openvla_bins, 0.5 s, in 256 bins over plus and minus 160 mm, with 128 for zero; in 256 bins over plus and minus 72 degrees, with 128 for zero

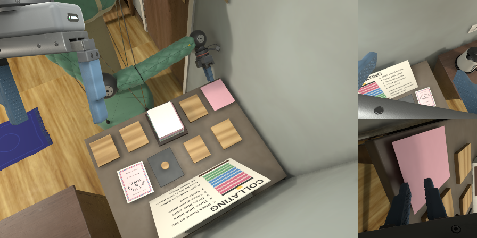R 164 -210 1182, 35 88 32, 30 22 -93, 20. L -157 -8 289, 9 92 37, -98 2 20, 110. Base. Camera 1859, 2 -38 -93

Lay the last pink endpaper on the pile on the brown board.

133 140 135 128 128 128 47 128 128 128 128 128 128 255 128 128 128
